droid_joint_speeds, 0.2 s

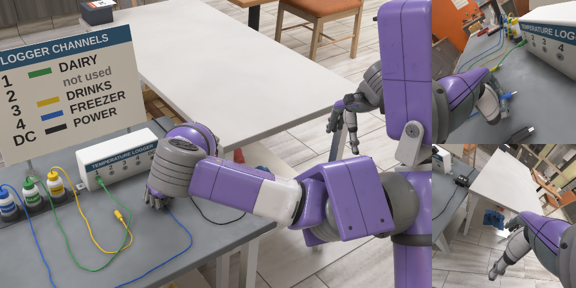R joints 151 20 -75 128 -87 104 -73, 375 18 190, -12 0 -99, 99 0 -12, 96, tips 15 -12 123, 21 106 124, 4 106 125, -13 107 122. L joints -13 116 30 107 70 -88 148, 480 469 -6, 14 4 -99, 28 -96 0, 0, tips 17 -35 105, 19 -56 107, 6 -44 71, -10 -40 63. Torso joints 229. Base. Camera -419 594 844, 77 -24 -59, -29 -96 1

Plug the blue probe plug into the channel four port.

[0.00, 0.00, 0.00, 0.00, 0.00, 0.00, 0.00, 0.00, 0.000, 0.000, 0.000, 0.000, 0.000, 0.000, 0.000, 0.000, 0.000, 0.000, 0.000, 0.000, 0.02, 0.00, 0.01, -0.01, 0.01, -0.01, -0.02, 1.00, 0.000, -0.009, -0.006, 0.001, 0.008, -0.006, 0.000, 0.000, -0.013, 0.000, 0.000, -0.014, 0.000, 0.000, 0.000, 0.00]
